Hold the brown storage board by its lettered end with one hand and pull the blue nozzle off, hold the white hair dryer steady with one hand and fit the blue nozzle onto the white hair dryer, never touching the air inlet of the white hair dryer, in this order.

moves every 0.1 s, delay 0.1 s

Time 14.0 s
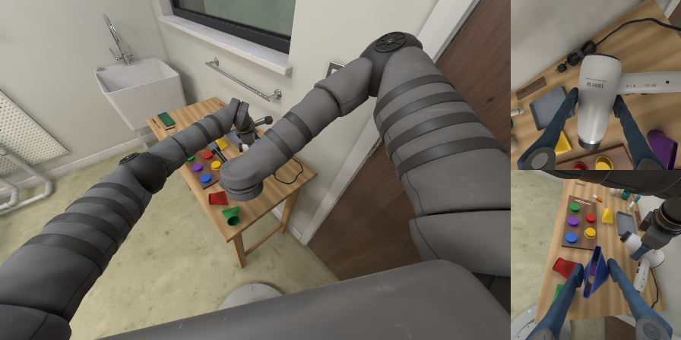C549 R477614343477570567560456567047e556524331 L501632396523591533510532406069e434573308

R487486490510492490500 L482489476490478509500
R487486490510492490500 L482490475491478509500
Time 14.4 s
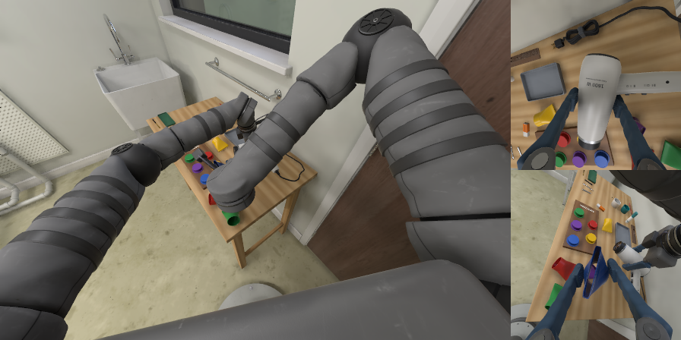C549 R473609340478565573548442566047e545517327 L495630388506596528530525408069e434567310

R487486490510491490500 L484490475490478509500e507476504
R487486490510491490500 L483490475491478509500e508478504
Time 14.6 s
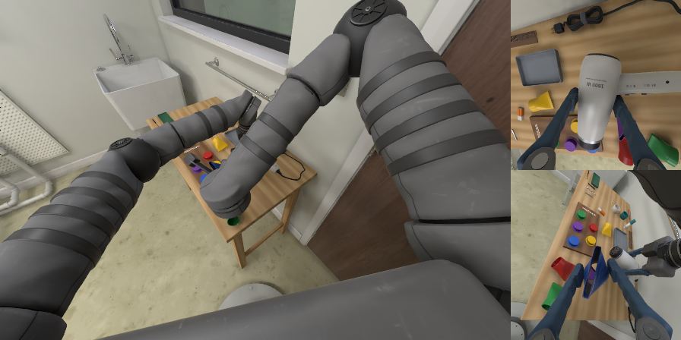C549 R471607338478562575541436565047e539513325 L493629384498597523540522411069e434563310

R487487489510491490500e463473476 L484490475490478509500
R486486490510491490500e462472472 L483490475490478509500
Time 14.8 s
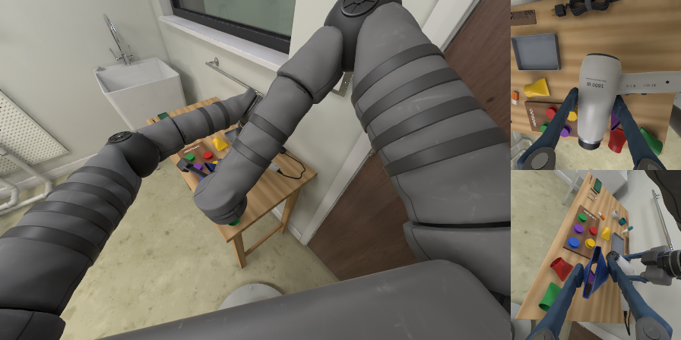C549 R469605337477559577534430563047e534510322 L490627380491598517549520415069e436560311

R486486490510492490500 L484489475491478509500
R487487492510492490500 L484489475491478509500
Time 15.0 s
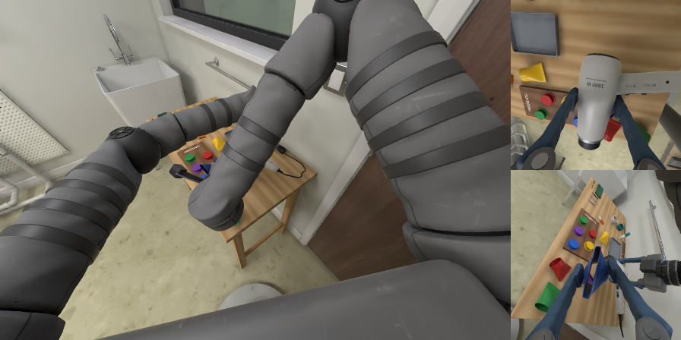C549 R467603335477556580527425560047e528505317 L487626376484598511558518421069e437558311

R489490495510492490500 L484489475491478509500
R494495502509492491500 L484489475491478509500
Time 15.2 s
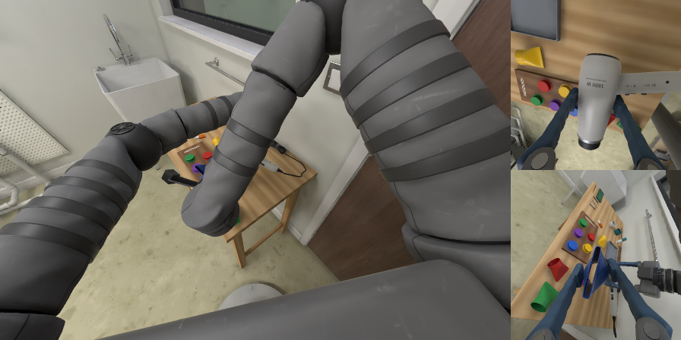C549 R465601334476553582520420557047e523502313 L485625372478598504566518427069e439556311

R500503510506494493500 L485489475491478509500
R505509516 L487490476491479508500
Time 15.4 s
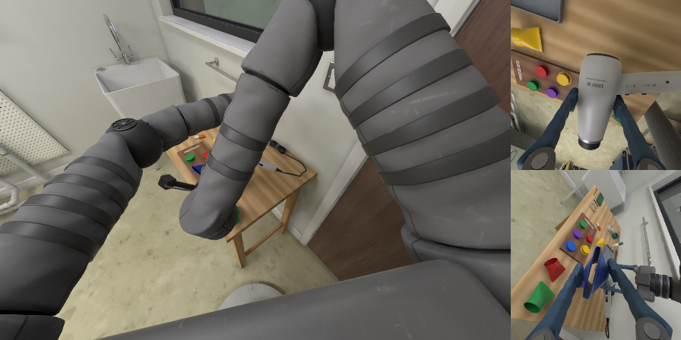C549 R464601335475550583514417554047e521501311 L482623368473596496574518435069e440554311

R507511517e500501500 L488491479492482507500
R506509514e499499499 L491493485494486505500
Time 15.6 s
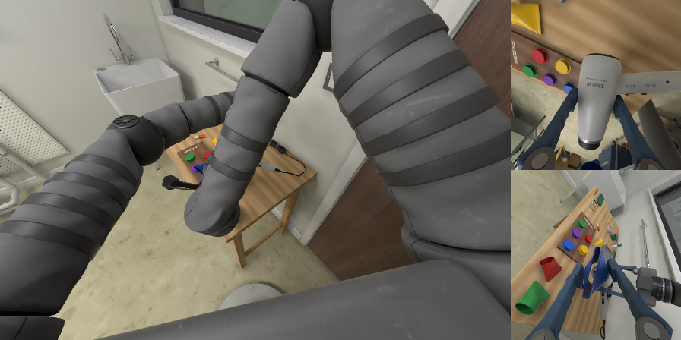C549 R465602338475550583512417554047e521502312 L480622364470595489580518442069e442552311

R504505508 L495495491
R503502504500500500500
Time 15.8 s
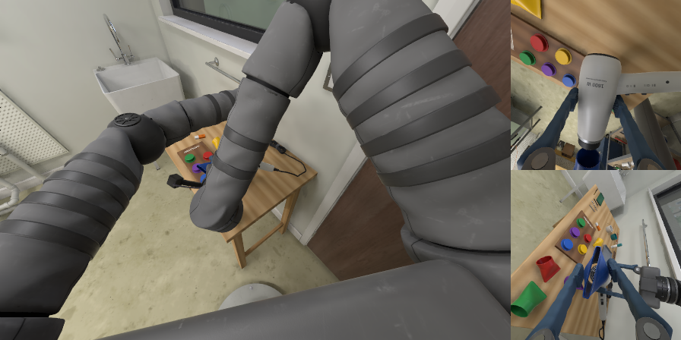C549 R466604340475550583512416554047e521502311 L479621362469594485583519447069e442552311

hold
hold
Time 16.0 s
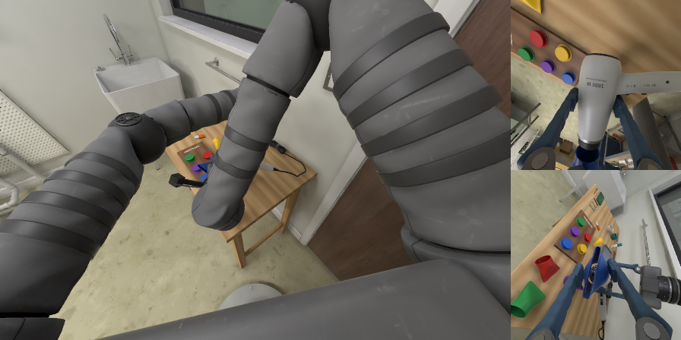C549 R466604340475550583512416554047e521502311 L479621362469594484583519447069e442552311

R500500500
R500501501
R502504506e497499498
R505507512e496497496
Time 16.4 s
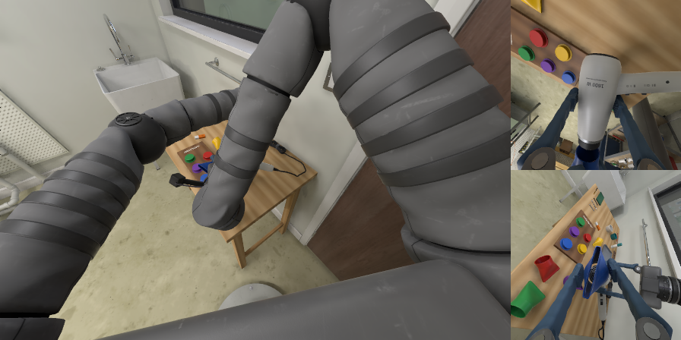C549 R466604340475550583512416554047e521502311 L479621362469594484583519447069e443551311

R506508513e495496494
R505507512e495497495
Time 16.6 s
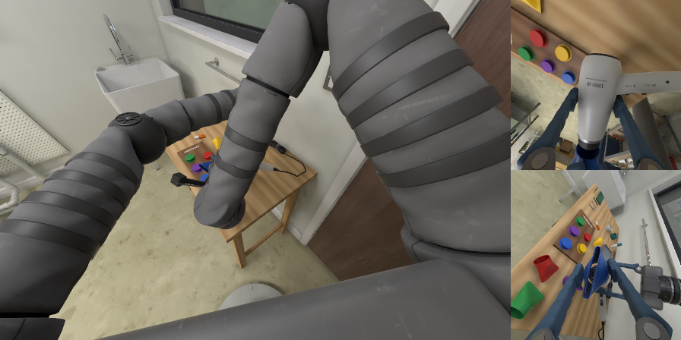C549 R467605342475549583512416553047e520501310 L479621362469594484583519447069e443551311

R504507509499499499500e497498497
R504506508499499498500e500498499
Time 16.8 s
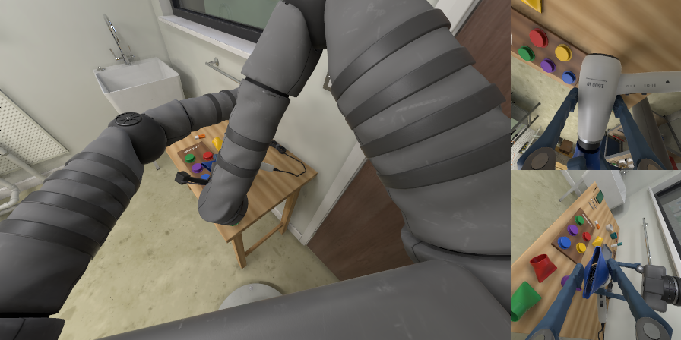C549 R468606344475549583512416553047e519501310 L479621362469594484583519447069e443551311

R504506508498497496500
R504506508497496494500
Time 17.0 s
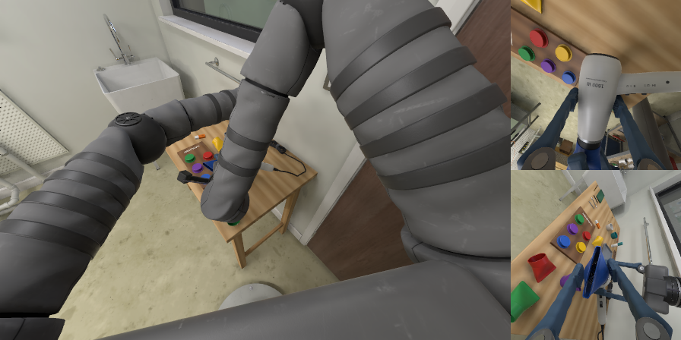C549 R469607345475550583511417554047e520500310 L479621362469594484583519447069e442552312

R505507509495494491500 L500498499500499500500
R506508510494493489500
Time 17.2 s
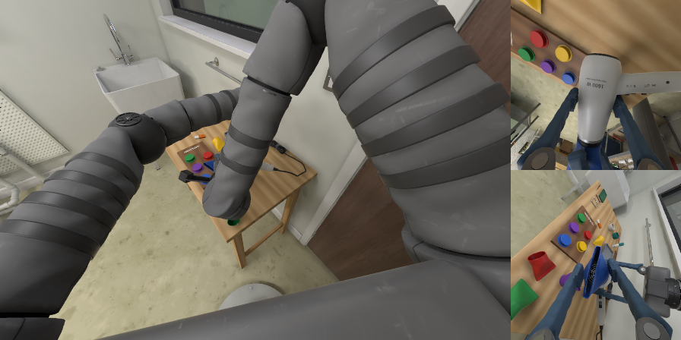C549 R469608346474553581506417556047e522500310 L479621362469594484583519447069e443552311

R506508510494491487500
R507509510493490486500 L500497498
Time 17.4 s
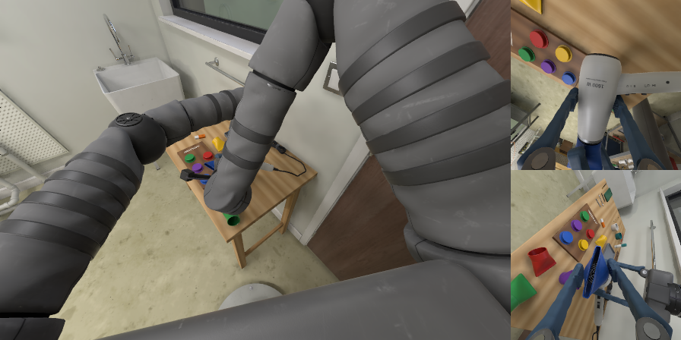C549 R469609347474557578499419558047e524498311 L479622362469594484583519447069e443552311

R507508510493490485500
R506507508492490484500
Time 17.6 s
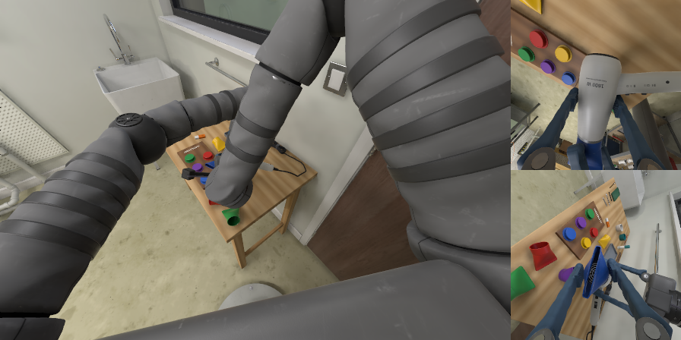C549 R470610348474561575490421561047e527497311 L479622363469594484583518448069e443552311

R505506507493490484500
R504505506493491486500
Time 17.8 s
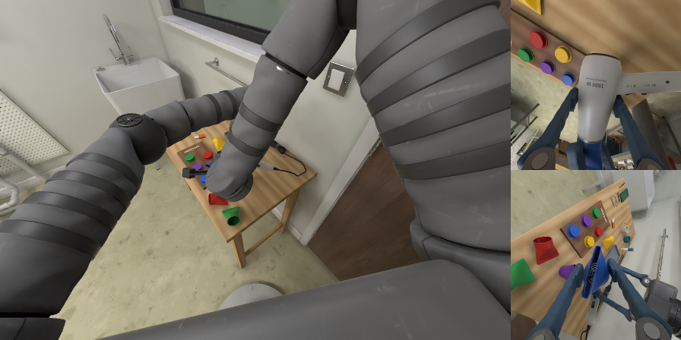C549 R470610348475566571480425563048e528495310 L479622363470594484583518448069e443552311

R503503502495493490500
R501500498
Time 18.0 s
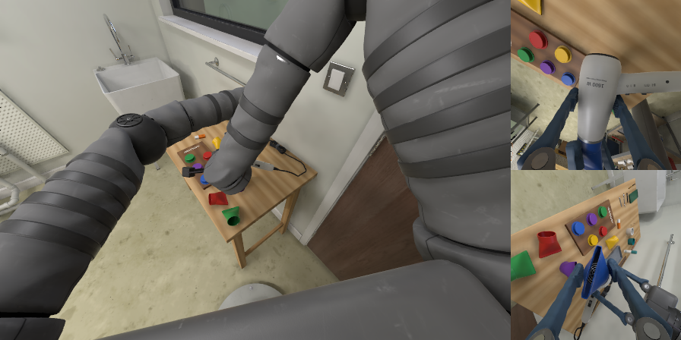C549 R470610348477570567472429564048e529493309 L479622363470594484583518448069e443552311

R499498496
R498497495
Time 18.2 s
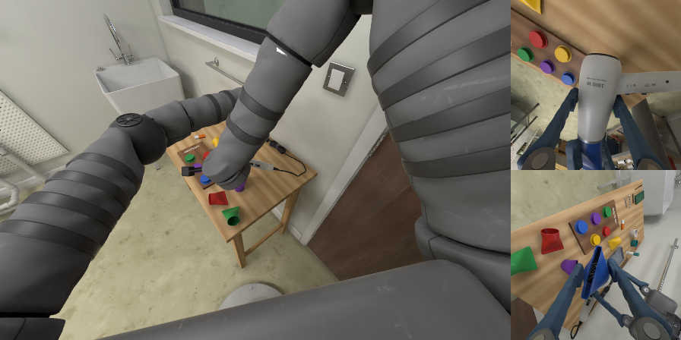C549 R470610348477572566469431565047e529492308 L479622362470594484584518448069e442552311

hold
hold
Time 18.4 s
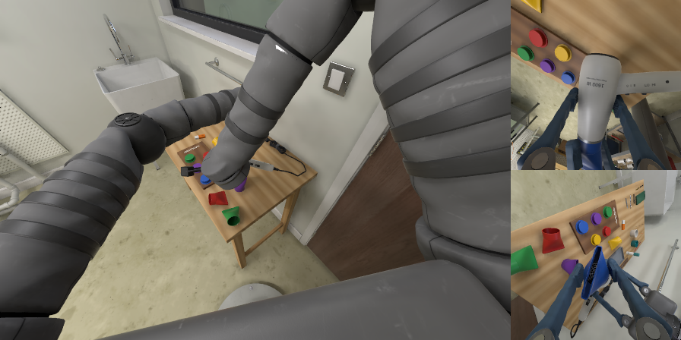C549 R470610347477572566468431565047e529492308 L479621362469594484584518448069e442552312

R499499497
hold
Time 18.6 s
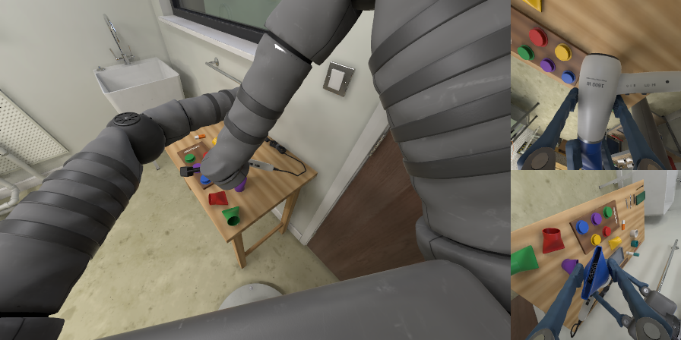C549 R470610347478572566468431565047e529492308 L479621362469594483584518448069e442551312

hold
R499499498500500499532
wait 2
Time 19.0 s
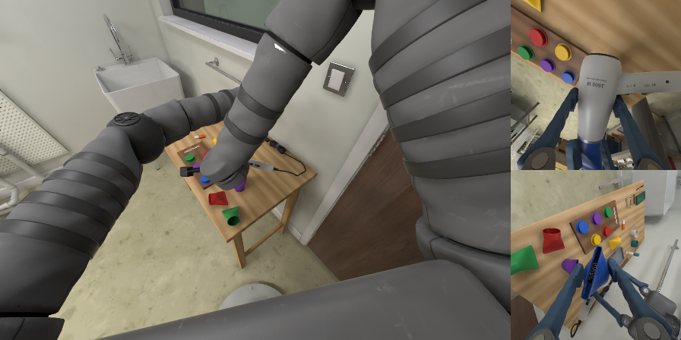C549 R470609347478572566468431565047e529492307 L479621362469594483584518448069e442551312

hold
hold
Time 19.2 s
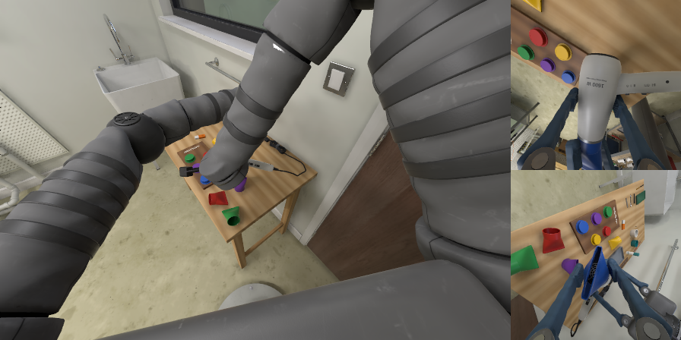C549 R470609347478572566468431565063e528491307 L479621362469594484583519448069e442551312

R500500499
R502495496501501502500
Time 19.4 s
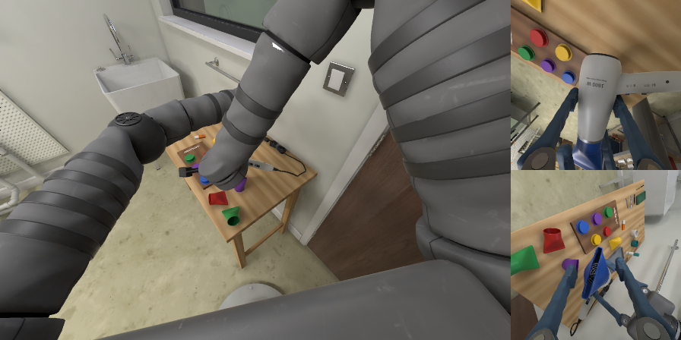C549 R470609347478572566467431565080e528491307 L479621362469594484583519448069e442551311

R507486489502503505500
R515476480504506509500
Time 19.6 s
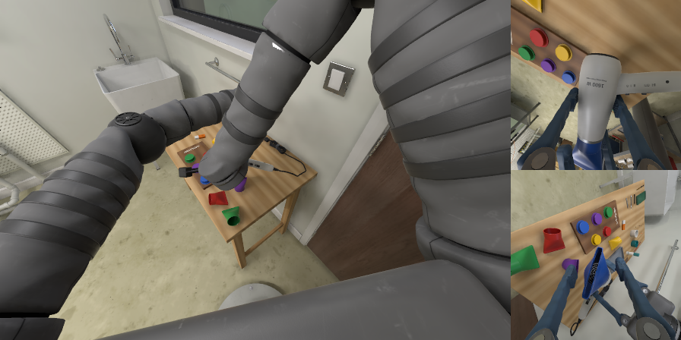C549 R470609346478572566468431565080e529490306 L479621362469594484583519448069e442551311

R523470471505510513500
R530479467503513515500 L502500502501502499500
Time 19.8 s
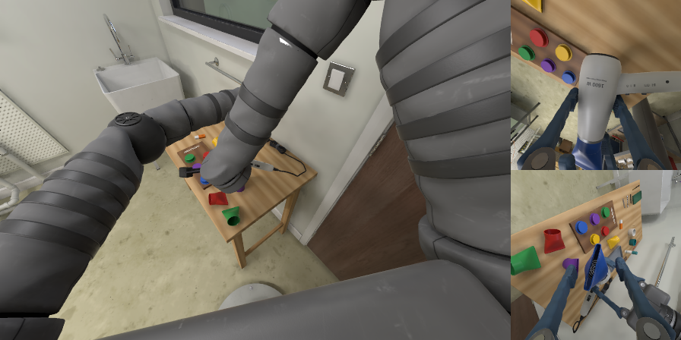C549 R473605343477569568474428564080e531487305 L479621362469594484583519448069e442551311

R536496468499515516500 L505501506503506497500
R538514472496514515500 L509503512505511495500
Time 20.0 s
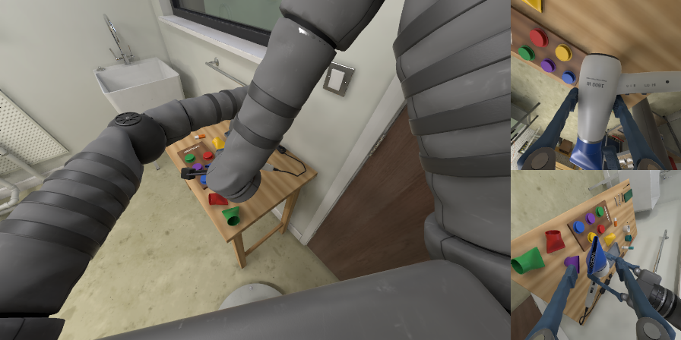C549 R477601337476566571485425564080e534486304 L479621362469594485583519447069e442552311

R535524478495513513500 L513505517507515493500
R526523484495510509500 L516506520508518492500
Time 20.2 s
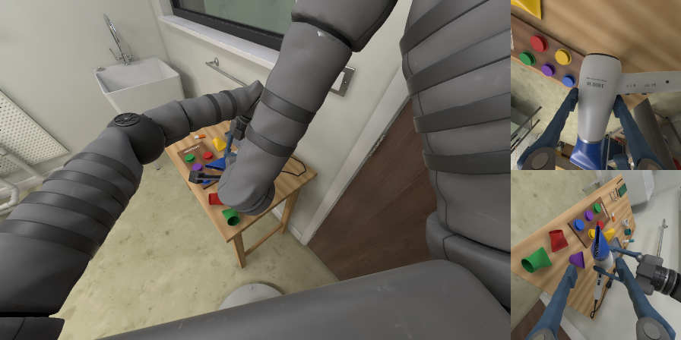C549 R484603333476566572497426567080e535488307 L480622364471595489580518442069e441552312

R515515491497506505500 L517507522509520491500
L517507523509521491500
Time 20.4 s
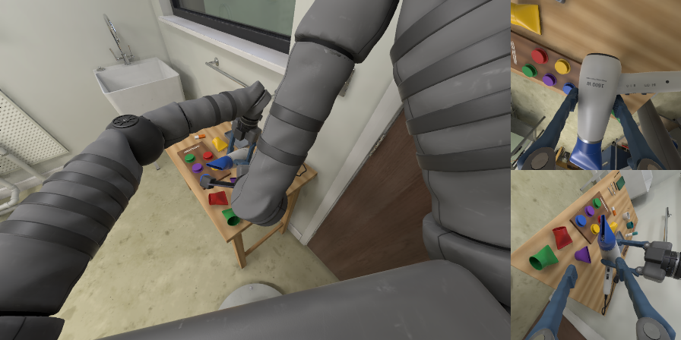C549 R488607330476566571505428569080e535491309 L483623367474596496574517435069e440554311

L517506523510521490500
L518507523510521490500
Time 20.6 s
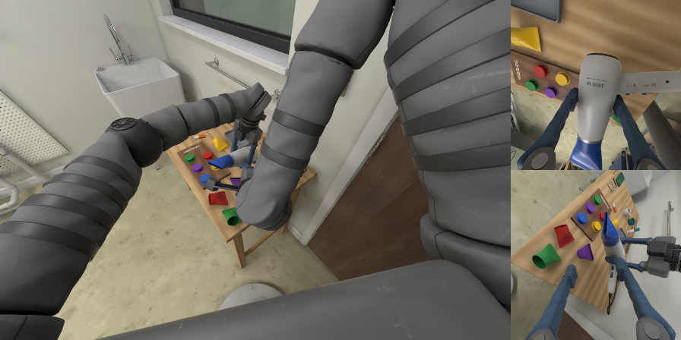C549 R489608330476566571506428569080e535492310 L486625371479598504567517428069e438556311

L518506523510521490500
L518506523509521491500
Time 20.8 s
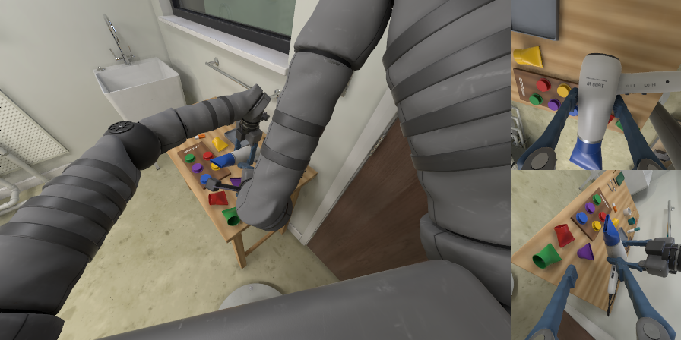C549 R489608330477566571506428569080e535492310 L488626375485598511559518421069e436558311

L518506522509522491500e490519497
L518506522509522491500e490520497
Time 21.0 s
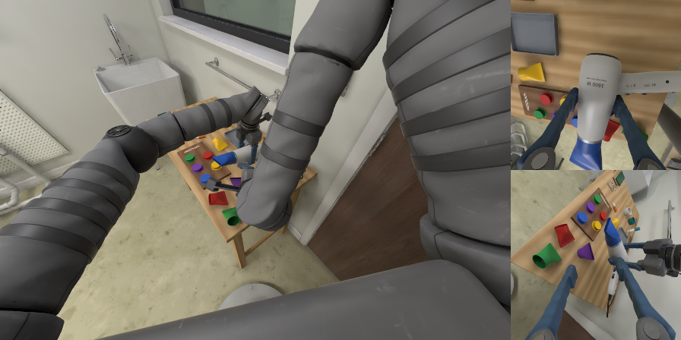C549 R489608330477566571506428569080e535492310 L491627378491598518550520416069e435560311

L518507522510522490500
L518506523510521490500
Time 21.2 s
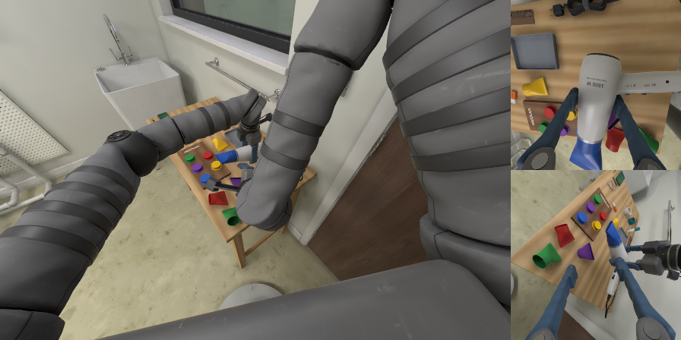C549 R489608330477566571506428569080e534492310 L494628382498597523540522411069e433564310

L518506522510521490500
L518506522510521490500
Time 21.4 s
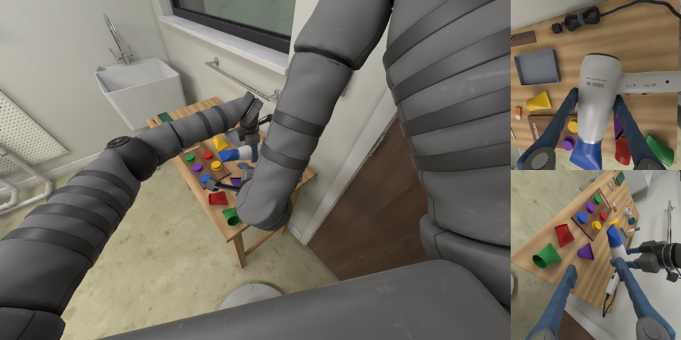C549 R489608330477566571506428569080e535492310 L497630386506596528531525408069e432567310

L518506522509522490500
L518507521509522491500
